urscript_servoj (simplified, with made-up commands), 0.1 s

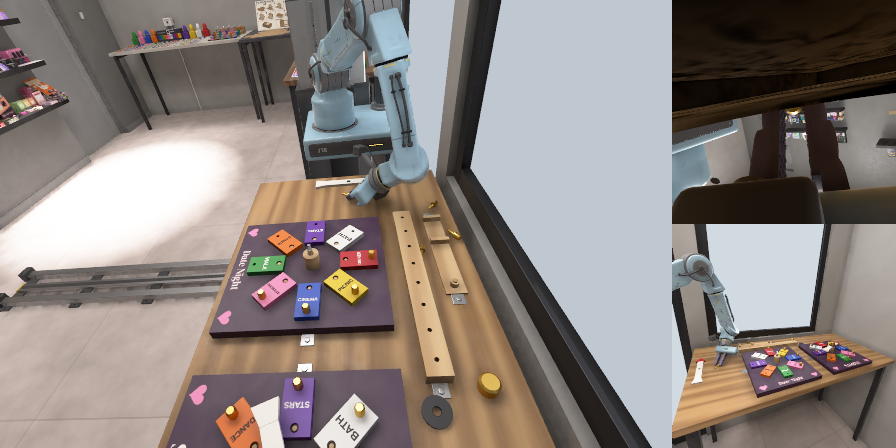R joints -17 58 5 106 -60 82 -31, 440 43 -6, -41 -69 -60, 86 -52 0, 12. Torso joints 511. Base. Camera 1169 35 471, -78 -6 -62, 1 99 -10
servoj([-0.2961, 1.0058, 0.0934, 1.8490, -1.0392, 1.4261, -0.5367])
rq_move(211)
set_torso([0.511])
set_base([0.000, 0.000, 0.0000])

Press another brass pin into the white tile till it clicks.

rq_move(232)
